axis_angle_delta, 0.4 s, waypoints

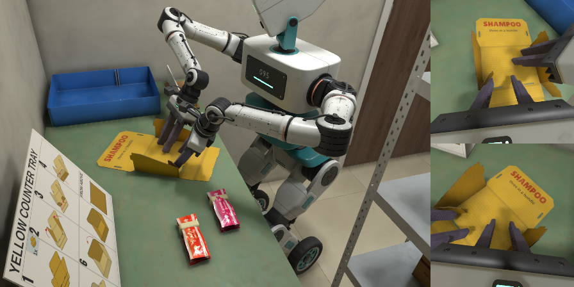R 501 -84 18, 48 -6 -87, -12 -99 0, 40. L 501 28 37, 21 -48 -85, -72 -67 20, 50. Base. Camera 949 835 748, -48 -66 -58, -82 57 3

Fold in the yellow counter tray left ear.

right position: 0.0 0.0 -1.1; rotation: 0.05 1.00 -0.07 0.8; gripper: 4.0
left position: -1.3 1.2 -0.1; rotation: -0.68 -0.72 0.13 0.1; gripper: 5.1
base: 0.0 0.0 0.0
